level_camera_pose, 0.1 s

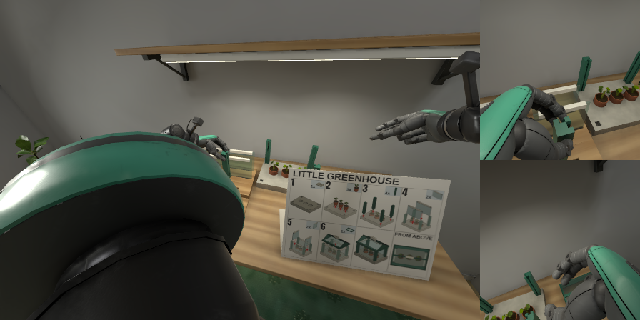R 376 218 395, -47 67 57, 77 1 63, 35, tips 15 22 124, 24 72 125, 6 72 125, -10 40 66, -21 39 59. L -79 383 545, 60 78 -18, -27 -1 -96, 20, tips 15 -29 124, 24 -64 125, 6 -64 125, -10 -40 58, -21 -39 53. Base. Head 60 35. Camera 587, -2 60 80, 100 4 0
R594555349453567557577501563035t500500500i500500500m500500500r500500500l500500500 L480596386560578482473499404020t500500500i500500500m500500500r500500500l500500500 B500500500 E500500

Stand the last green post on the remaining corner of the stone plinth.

Rl500500499 L493595385560578481471499404005t501488497i499506498m499505498r500500499l500499499
